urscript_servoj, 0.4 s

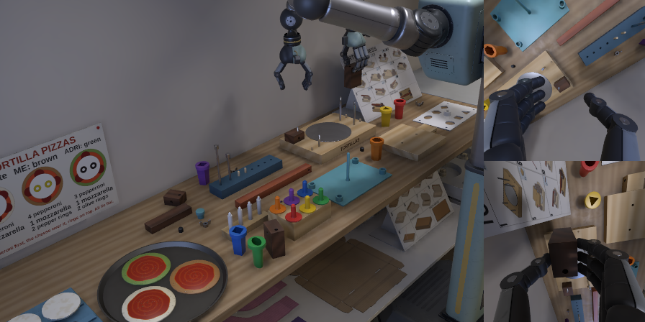R joints 114 13 -112 97 -72 21 -2, 512 -33 266, -1 -2 -100, -100 9 1, 34, tips 0 -27 144, 23 25 146, 0 25 147, -23 25 146. L joints 133 57 -129 112 -80 20 9, 477 352 309, 0 -1 -100, 65 76 -1, 62, tips 0 41 144, 23 -39 146, 0 -39 147, -23 -39 147. Torso joints 868. Base. Camera -747 1620 949, 68 -56 -47, -66 -75 -8
servoj([1.9811, 0.2188, -1.9561, 1.6931, -1.2504, 0.3707, -0.0333]) # right
rq_move(186) # right
set_thumb([0.000, -0.027, 0.144]) # right
set_index([0.023, 0.025, 0.146]) # right
set_middle([0.000, 0.025, 0.147]) # right
set_ring([-0.023, 0.025, 0.146]) # right
servoj([2.3196, 0.9988, -2.2522, 1.9601, -1.3962, 0.3446, 0.1559]) # left
rq_move(130) # left
set_thumb([0.000, 0.041, 0.144]) # left
set_index([0.023, -0.039, 0.146]) # left
set_middle([0.000, -0.039, 0.147]) # left
set_ring([-0.023, -0.039, 0.147]) # left
set_torso([0.868])
set_base([0.000, 0.000, 0.0000])

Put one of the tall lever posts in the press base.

servoj([1.9678, 0.1060, -1.9817, 1.5673, -1.2152, 0.4042, -0.1240]) # right
rq_move(216) # right
set_thumb([0.000, -0.001, 0.135]) # right
set_index([0.023, 0.012, 0.142]) # right
set_middle([0.000, 0.011, 0.143]) # right
set_ring([-0.023, 0.012, 0.142]) # right
servoj([2.3190, 0.9966, -2.2506, 1.9625, -1.3952, 0.3451, 0.1607]) # left
rq_move(127) # left
set_base([0.000, 0.000, -0.0002])
